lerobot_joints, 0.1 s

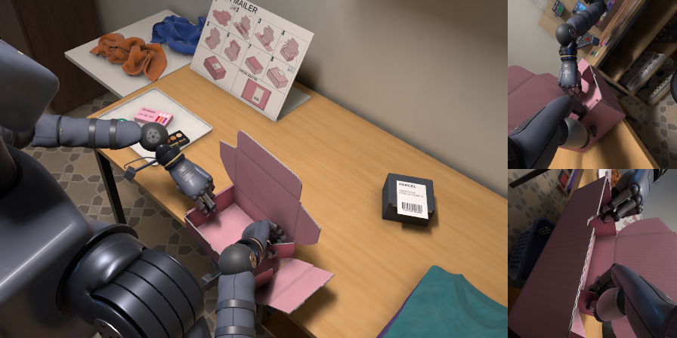R joints -6 24 -28 116 -7 -52 -23, 472 -170 822, 51 -41 -76, 63 77 1, 0, tips 15 38 123, 20 51 124, 3 48 125, -13 48 121, -28 49 109. L joints 42 37 -67 90 96 -47 -80, 469 42 828, 19 -26 -94, 25 95 -21, 5, tips 13 -47 122, 19 -67 128, 4 -67 127, -11 -45 58, -22 -42 51. Torso joints 752. Base. Camera -72 -449 1752, 58 37 -73, 57 -82 4
{"right_j1.pos": -5.5, "right_j2.pos": 23.5, "right_j3.pos": -27.7, "right_j4.pos": 116.5, "right_j5.pos": -7.0, "right_j6.pos": -52.0, "right_j7.pos": -23.3, "right_grip.pos": 0, "right_thumb_x.pos": 14.6, "right_thumb_y.pos": 37.9, "right_thumb_z.pos": 123.3, "right_index_x.pos": 20.4, "right_index_y.pos": 51.2, "right_index_z.pos": 124.3, "right_middle_x.pos": 3.0, "right_middle_y.pos": 48.3, "right_middle_z.pos": 124.7, "right_ring_x.pos": -12.9, "right_ring_y.pos": 47.5, "right_ring_z.pos": 121.1, "right_little_x.pos": -28.1, "right_little_y.pos": 49.1, "right_little_z.pos": 109.3, "left_j1.pos": 41.6, "left_j2.pos": 36.7, "left_j3.pos": -67.2, "left_j4.pos": 90.5, "left_j5.pos": 96.4, "left_j6.pos": -47.4, "left_j7.pos": -79.9, "left_grip.pos": 5, "left_thumb_x.pos": 12.6, "left_thumb_y.pos": -47.0, "left_thumb_z.pos": 121.7, "left_index_x.pos": 19.5, "left_index_y.pos": -66.6, "left_index_z.pos": 128.2, "left_middle_x.pos": 3.5, "left_middle_y.pos": -67.2, "left_middle_z.pos": 126.6, "left_ring_x.pos": -10.8, "left_ring_y.pos": -44.8, "left_ring_z.pos": 57.5, "left_little_x.pos": -22.2, "left_little_y.pos": -41.7, "left_little_z.pos": 50.7, "t1.pos": 752.0, "forward.pos": 0.0, "left.pos": 0.0, "turn_left.pos": 0.0}

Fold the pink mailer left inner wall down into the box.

{"right_j1.pos": -5.6, "right_j2.pos": 23.5, "right_j3.pos": -27.9, "right_j4.pos": 115.4, "right_j5.pos": -6.6, "right_j6.pos": -51.4, "right_j7.pos": -23.1, "right_grip.pos": 0, "right_thumb_x.pos": 23.5, "right_thumb_y.pos": 62.9, "right_thumb_z.pos": 111.8, "right_index_x.pos": 19.8, "right_index_y.pos": 39.3, "right_index_z.pos": 119.5, "right_middle_x.pos": 5.4, "right_middle_y.pos": 36.9, "right_middle_z.pos": 118.1, "right_ring_x.pos": -12.0, "right_ring_y.pos": 46.0, "right_ring_z.pos": 120.7, "right_little_x.pos": -28.0, "right_little_y.pos": 49.1, "right_little_z.pos": 109.3, "left_j1.pos": 43.3, "left_j2.pos": 35.8, "left_j3.pos": -68.5, "left_j4.pos": 90.1, "left_j5.pos": 94.7, "left_j6.pos": -48.5, "left_j7.pos": -76.5, "left_grip.pos": 0, "left_thumb_x.pos": 16.8, "left_thumb_y.pos": -69.5, "left_thumb_z.pos": 109.6, "left_index_x.pos": 19.1, "left_index_y.pos": -59.3, "left_index_z.pos": 126.9, "left_middle_x.pos": 3.7, "left_middle_y.pos": -60.9, "left_middle_z.pos": 125.3, "left_ring_x.pos": -10.8, "left_ring_y.pos": -44.6, "left_ring_z.pos": 57.3, "left_little_x.pos": -21.9, "left_little_y.pos": -41.8, "left_little_z.pos": 50.7, "t1.pos": 751.6, "forward.pos": 0.0, "left.pos": 0.0, "turn_left.pos": 0.0}
